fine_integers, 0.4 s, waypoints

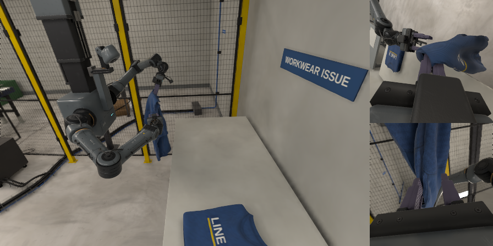R 381 55 1155, -27 96 -9, -96 -27 0, 40. L 391 174 1279, -27 -66 -70, -25 75 -61, 6. Base. Camera 644 -1037 1713, -4 87 -49, 100 2 -5
38146,5512,115525,-14849,11177,13547,3960,39052,17410,127944,1968,-26136,9788,645,0,0,0

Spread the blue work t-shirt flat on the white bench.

37100,9664,115280,-14832,11192,13523,3960,39071,17438,127985,1972,-26130,9789,185,-1,1,0
